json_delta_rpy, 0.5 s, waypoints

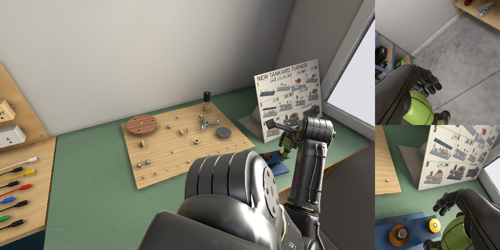R -130 -632 85, 1 -1 -100, -6 -100 1, 53, tips 15 13 124, 24 81 125, 6 81 125, -10 40 66, -21 39 59. L 221 533 284, 1 0 -100, -71 -71 -1, 41, tips 15 -19 124, 21 -75 125, 4 -75 125, -13 -75 121, -28 -76 109. Base. Head -70 40. Camera 46 -79 594, 26 -72 -64, -94 -34 0

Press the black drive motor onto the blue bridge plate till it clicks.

{"right": {"position": {"x": 39.6, "y": -19.7, "z": 42.3}, "rotation": {"roll": 0.2, "pitch": 0.2, "yaw": 2.2}, "thumb": {"thumb_x": 0.1, "thumb_y": -0.2, "thumb_z": 0.0}, "index": {"index_x": 0.0, "index_y": 0.7, "index_z": -0.8}, "middle": {"middle_x": -0.1, "middle_y": 0.0, "middle_z": 0.0}, "ring": {"ring_x": 0.0, "ring_y": 0.4, "ring_z": -0.2}, "little": {"little_x": 0.2, "little_y": -0.2, "little_z": -0.4}}, "left": {"position": {"x": -0.2, "y": 0.3, "z": 0.0}, "thumb": {"thumb_x": 0.0, "thumb_y": -0.1, "thumb_z": 0.0}, "index": {"index_x": 0.3, "index_y": -0.3, "index_z": -0.3}, "ring": {"ring_x": 0.2, "ring_y": 0.2, "ring_z": -0.3}, "little": {"little_x": 0.1, "little_y": 0.0, "little_z": 0.0}}}
